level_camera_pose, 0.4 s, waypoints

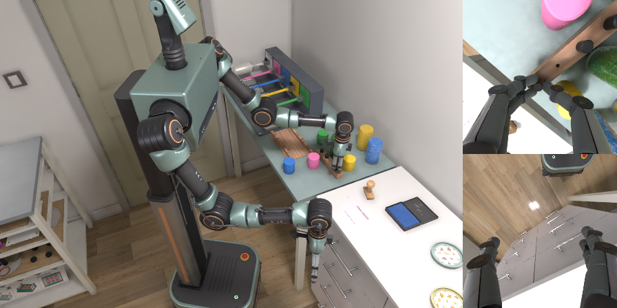R 173 1046 620, 0 100 0, 22 0 98, 126, tips 0 -75 146, 12 74 147, -12 74 147. L 357 1077 1079, 0 100 0, 43 0 90, 7, tips 0 13 145, 12 -11 147, -12 -12 146. Base. Camera 1976, -7 66 74, 99 10 0
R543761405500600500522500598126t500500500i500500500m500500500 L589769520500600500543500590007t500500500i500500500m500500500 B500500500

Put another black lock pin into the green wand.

L588758522501600500543499590000t500493497i500505498m500505498 B499501500
